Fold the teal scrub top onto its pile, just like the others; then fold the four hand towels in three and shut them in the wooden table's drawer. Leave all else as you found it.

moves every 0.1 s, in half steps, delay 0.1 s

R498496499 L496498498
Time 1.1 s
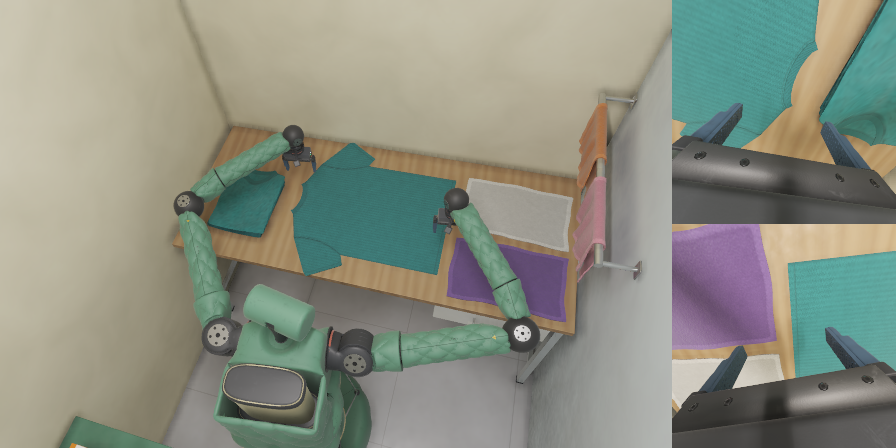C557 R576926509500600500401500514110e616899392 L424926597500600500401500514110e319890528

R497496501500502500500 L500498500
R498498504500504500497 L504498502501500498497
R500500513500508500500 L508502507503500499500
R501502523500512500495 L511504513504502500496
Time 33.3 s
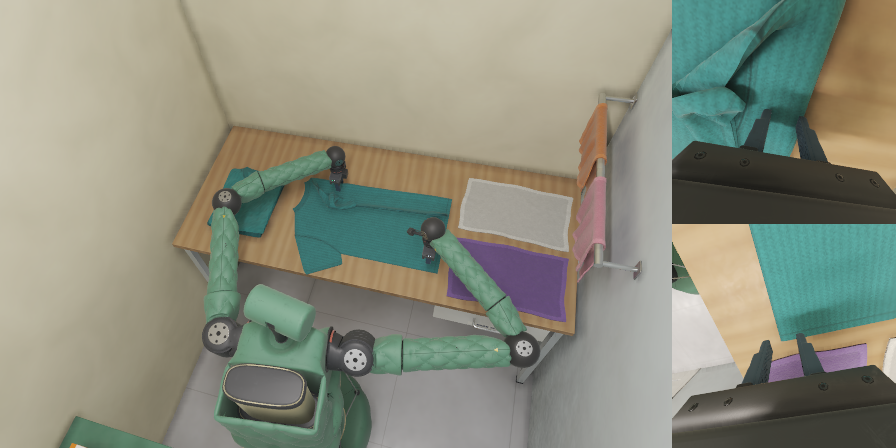C557 R555946492500600500527500596035e617913384 L463966601500600500527500596036e353900538

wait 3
L497496494
L495496488e511500501
L493496480
L489496474
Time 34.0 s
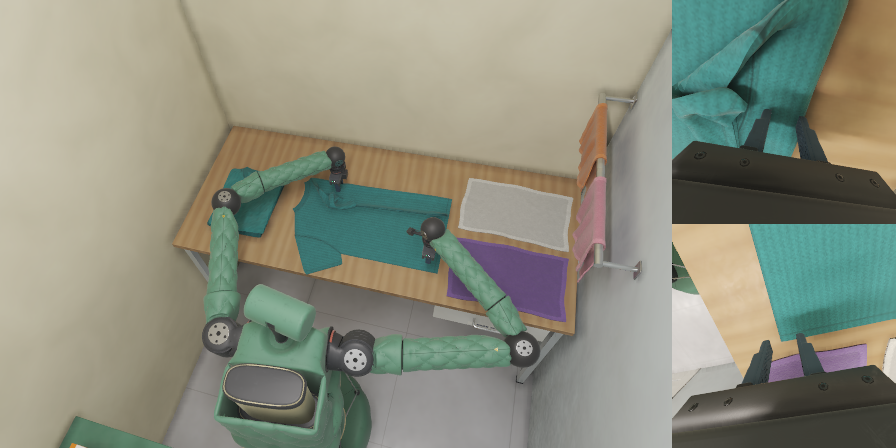C557 R555946492500600500527500596035e617913384 L462966599500600500527500596036e351899537

L487498466
L485498460
L485496457500500500497
L487496457499502502496e488500498
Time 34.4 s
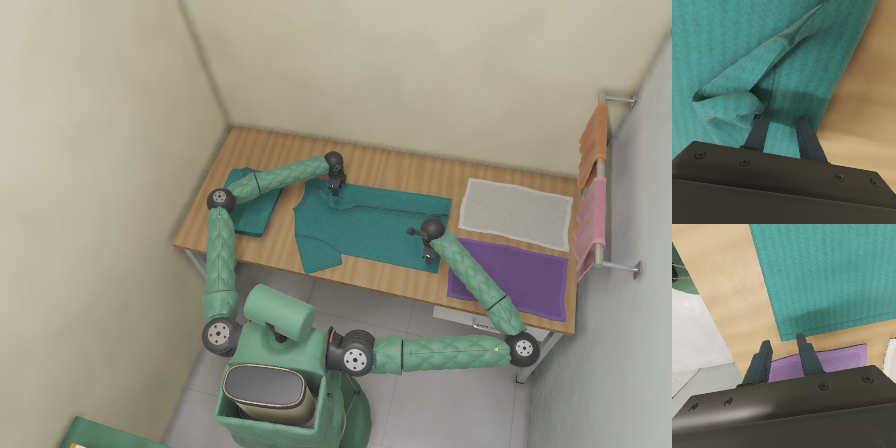C557 R555946492500600500527500596035e617913384 L460966592500600501527499596036e345898536

L487498457e492496498
L486498458498500499500
L485498457498500499503
L485496457
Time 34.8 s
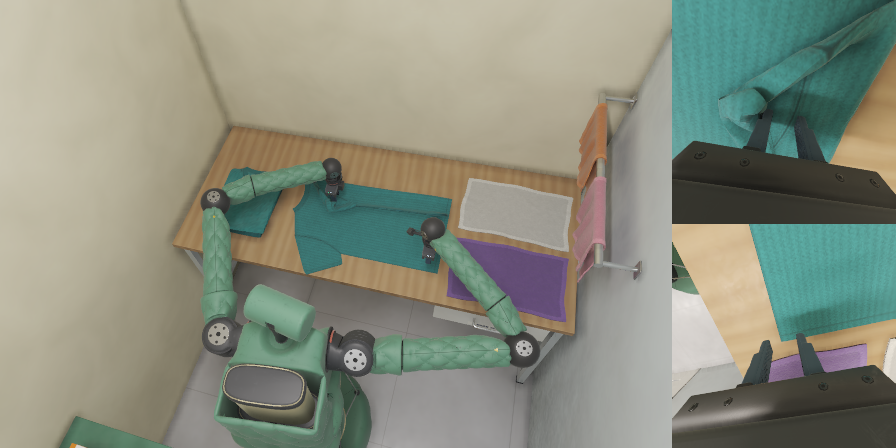C557 R555946492500600500527500596035e617913384 L457966582500600500527500596032e340897535

L486496458
L487496457e488500498
L487498457e492496498
L485496457
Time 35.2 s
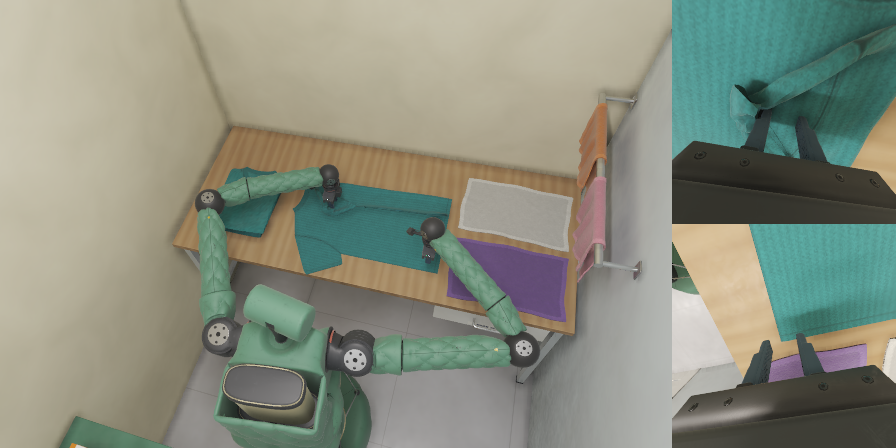C557 R555946492500600500527500596035e617913384 L455966574500600500527500596035e335895534

L485496457
L485498460
L488498464
L490498469
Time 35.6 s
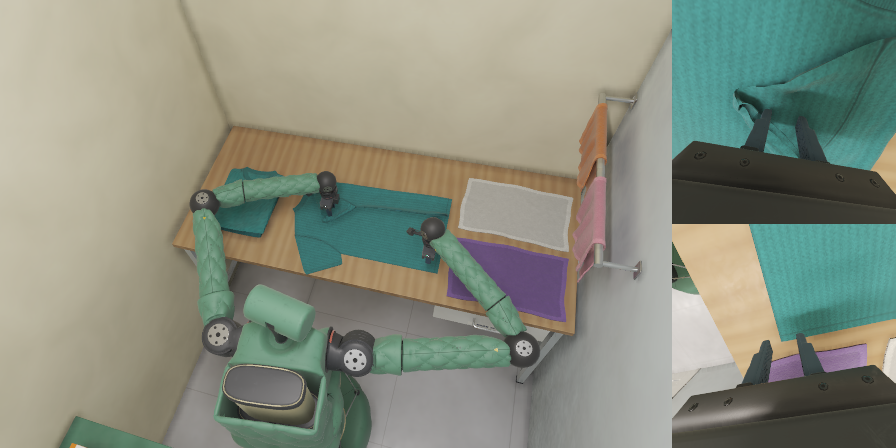C557 R555946492500600500527500596035e617913384 L452966564500600500527500596035e331895533

L494496478
L495498488
L495498493
hold
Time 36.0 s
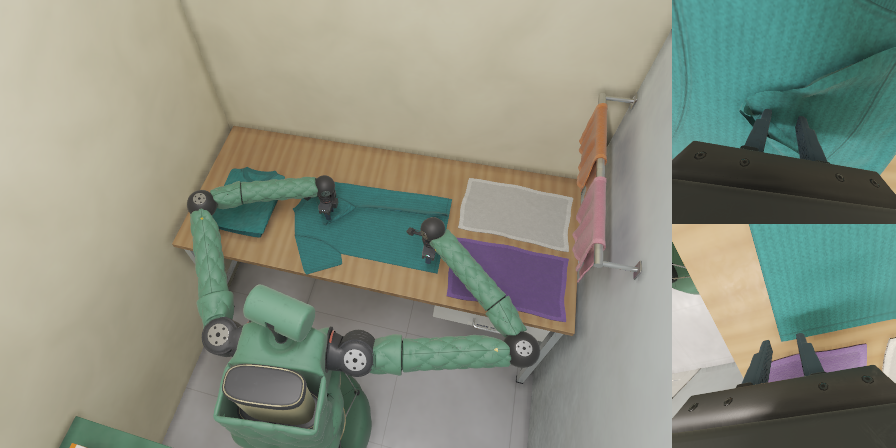C557 R555946492500600500527500596035e617913384 L452966561500600500527500596035e329895533

hold
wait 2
L499494497
R499496497 L499488497e511494501
R501498498 L496480495
